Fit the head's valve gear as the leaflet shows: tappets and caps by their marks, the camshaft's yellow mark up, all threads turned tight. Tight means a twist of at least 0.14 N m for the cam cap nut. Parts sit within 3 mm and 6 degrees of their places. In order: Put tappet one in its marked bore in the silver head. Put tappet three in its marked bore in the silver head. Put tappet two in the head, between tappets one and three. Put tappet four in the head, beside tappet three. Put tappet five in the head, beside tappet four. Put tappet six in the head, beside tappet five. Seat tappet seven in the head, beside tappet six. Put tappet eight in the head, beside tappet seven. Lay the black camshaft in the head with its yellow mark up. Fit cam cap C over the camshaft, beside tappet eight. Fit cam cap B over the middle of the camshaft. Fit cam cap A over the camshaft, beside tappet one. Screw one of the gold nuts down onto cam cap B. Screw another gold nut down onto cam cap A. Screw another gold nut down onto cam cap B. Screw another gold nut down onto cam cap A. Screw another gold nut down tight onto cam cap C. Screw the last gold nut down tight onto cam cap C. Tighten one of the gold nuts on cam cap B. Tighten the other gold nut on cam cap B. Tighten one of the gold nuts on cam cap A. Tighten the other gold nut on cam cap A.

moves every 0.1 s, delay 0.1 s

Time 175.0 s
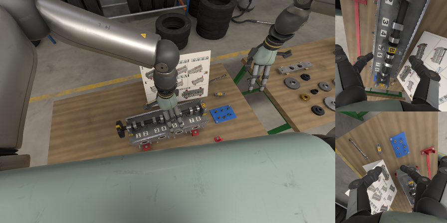C564 R595616360500600500496500400041t500469645i523602629m500529647r477602629e628528296 L498634319500600499454501589083t500552645i523398630m500451646r477398629e432531317

B475475559
L500499498 B472472566
B471470571
B471469572
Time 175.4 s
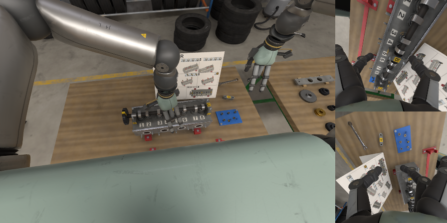C564 R595616360500600500496500400041t500469645i523602629m500529647r477602629e628528296 L498634320500600499454501589083t500552645i523398630m500451646r477398629e432531317

B471470572
B473472567
B476476558
B480481547
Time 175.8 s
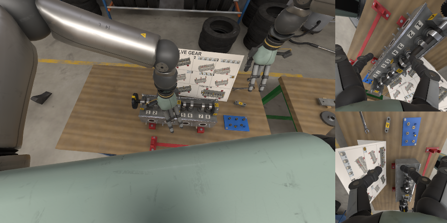C564 R595616360500600500496500400041t500469645i523602629m500529647r477602629e627528297 L497634320500600499454501589083t500552645i523398630m500451646r477398629e431531318

B485486535
B491491522
hold
hold
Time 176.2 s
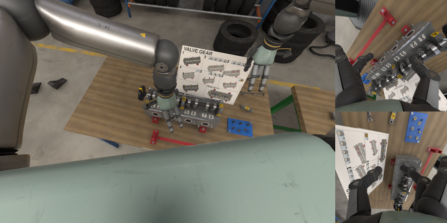C564 R594616360500600500496500400041t500469645i523602629m500529647r477602629e626528298 L497634320500600499454500589083t500552645i523398630m500451646r477398629e430531318

hold
hold
hold
hold
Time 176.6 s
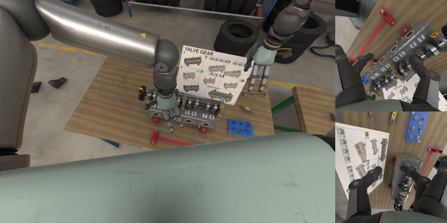C564 R595616360500600500496500400041t500469645i523603629m500529647r477602629e627528296 L497634320500600499454501589083t500552645i523398630m500451646r477398629e431531317

hold
hold
hold
R505508497500495500500t500498500m500502500 L488498500
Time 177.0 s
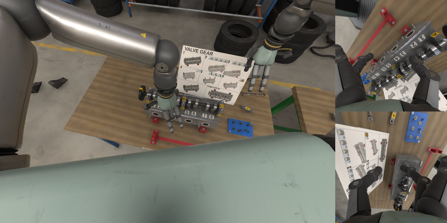C564 R595616360500600500496500400041t500469645i523603629m500529647r477602629e627528297 L497634320500600499454501589083t500552645i523398630m500451646r477398629e431531318

R512518495500490500500t500494500m500506500 L475496500500501500500
R518527493500485500500t500491500m500509500 L463494501500502500500
R523534493500481500500t500489500m500511500 L454492502500502500500
R526539492501479500500t500488500m500512500 L448492503500502500500
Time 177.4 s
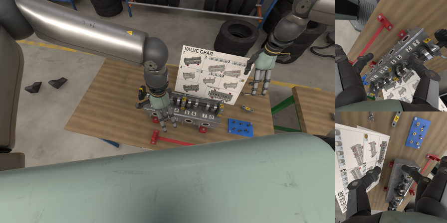C564 R601626358500600499514499401053t500464645i523602629m500535647r477602629e630533294 L486632321500600499456501590083t500552645i523398630m500451646r477398629e417529314

R527542492501478500500t500487500m500512500 L446492503500502500500e452489480
R527542492501477500500t500487500m500512500e505523496 L446492503500502500500
R528542492500477500500t500488500m500510500e505526496 L446491503500502500500
R528542492500477500500t500492500 L446492503500502501500
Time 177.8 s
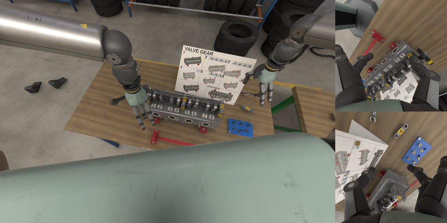C564 R614645356500600500546500411080t500450645i523602629m500549647r477602629e633543291 L463629322500600499458501591083t500552645i523398630m500451646r477398629e396525304

R527540493501476500500 L446492503500502501500
R525537493501475500500 L446491504500502500500
R522535493501476500500e499519501 L445492503500502500500e465498467
R517534494501483500500e497522503 L445492503e470496467
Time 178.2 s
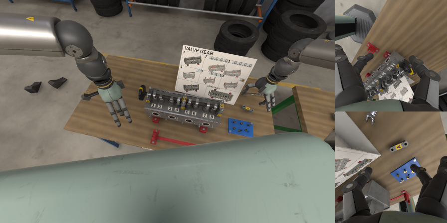C564 R624660353500600499571500430090t500445645i523602629m500553647r477602629e633546292 L442625324500600499461501592083t500552645i523398630m500451646r477398629e382524293

R515536494500492500500 L447492503500502501500
R508531497501497500500 L447492503500502501500
R503521498 L446492504500502501500
R500510499 L445492504500502500500
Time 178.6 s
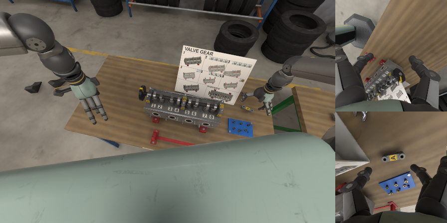C564 R631676351500600499582500442091t500445645i523602629m500553647r477602629e631555294 L419623326500600499464501593083t500552645i523398630m500451646r477398629e370525278

L446491503501502500500
L446491502501502501500e489502477
L447492503500502501500e492500482
L449492504500502501500e495501488
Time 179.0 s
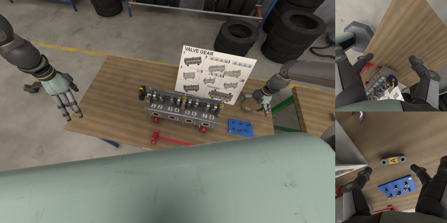C564 R632678351500600500582500442091t500445645i523602629m500553647r477602629e631556295 L396619327501600500467500594083t500552645i523398630m500451646r477398629e363527265

L454493503
L464494502500501501500
L474495501
L487497500
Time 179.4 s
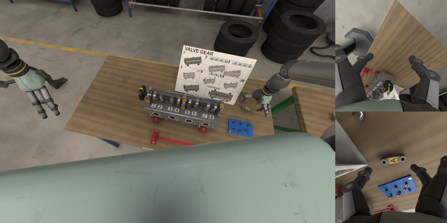C564 R632678351500600500582500442091t500445645i523602629m500553647r477602629e631556295 L376616329500600500469500595083t500552645i523398630m500451646r477398629e360528260

hold
hold
hold
hold
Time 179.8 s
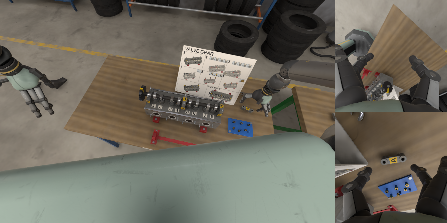C564 R632678351500600500582500442091t500445645i523602629m500553647r477602629e631556295 L373616329500600500469500595083t500552645i523398630m500451646r477398629e360528259

hold
hold
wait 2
R502507499500501500500
R505514499500502500500
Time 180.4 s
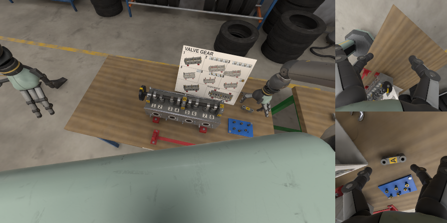C564 R632678352500600500582500442091t500445645i523602629m500553647r477602629e631556295 L373616329500600500469500595083t500552645i523398630m500451646r477398629e360528259

R504517499
R502516500500501500500
R501515499
R500512499
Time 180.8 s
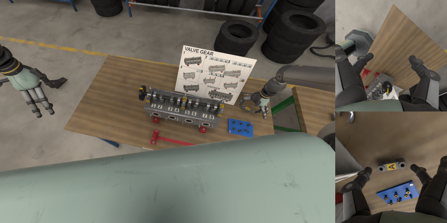C564 R633686352500600500580500440091t500445645i523602629m500553647r477602629e628560298 L373616329500600500469500595083t500552645i523398630m500451646r477398629e360528259

R500506498
hold
R499499499
Rt500503500m500499500
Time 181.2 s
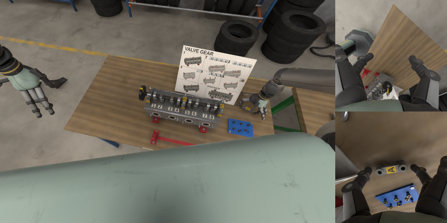C564 R634689351500600500580500440091t500445645i523602629m500553647r477602629e627562299 L373616329500600500469500595083t500552645i523398630m500451646r477398629e360528259

Rt500506500m500496500
Rt500510500m500492500
R500499499t500511500m500490500
Rm500489500
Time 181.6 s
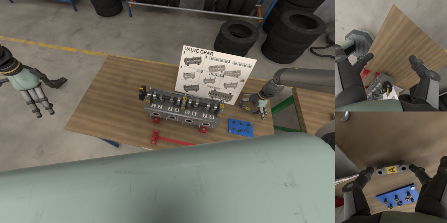C564 R633689352500600500580500440080t500451645i523602629m500548647r477602629e627563299 L373616329500600500469500595083t500552645i523398630m500451646r477398629e360528259

Rt500506500m500489500
Rt500505500m500495500
Rt500496500i500499501r500499501
Rt500499500i500495504m500493499r500495504
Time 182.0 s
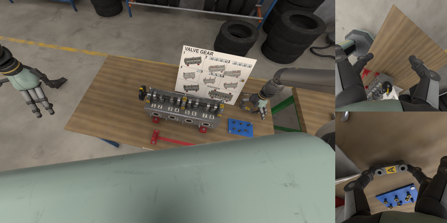C564 R633689352500600500580500440069t500455645i523602629m500542647r477602629e627563299 L373616329500600500469500595083t500552645i523398630m500451646r477398629e360528259

Ri500494505r500494505
Rt500506499i500494505m500491499r500494505
Ri500494505r500494505
Rt500507499i500494505r500494505
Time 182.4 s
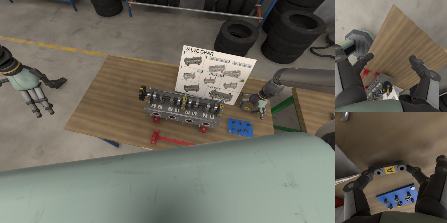C564 R633689352500600500580500440068t500453645i523597634m500539647r477597634e627563299 L373616329500600500469500595083t500552645i523398630m500451646r477398629e360528259

Rt500507500i500493505r500493505
Ri500493504m500492499r500493504
R500497499t500506500i500495503r500495503
R499488499i500495503r500495503
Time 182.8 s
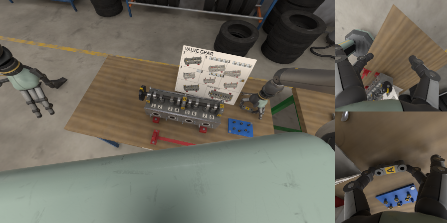C564 R633689351500600500580500440067t500454645i523588640m500540647r477588640e627563299 L373616329500600500469500595083t500552645i523398630m500451646r477398629e360528259

R497476499i500494503r500494503
R489465500500503500500
R479459500500506500500
R470461500500507500500
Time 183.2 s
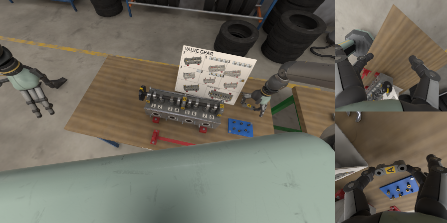C564 R630678352500600500578500438067t500454645i523582643m500540647r477582643e630558295 L373616329500600500469500595083t500552645i523398630m500451646r477398629e360528259

R464465500500508500500
R459468500500510500500
R457469500500510500500
R456468500499510500500e495489509
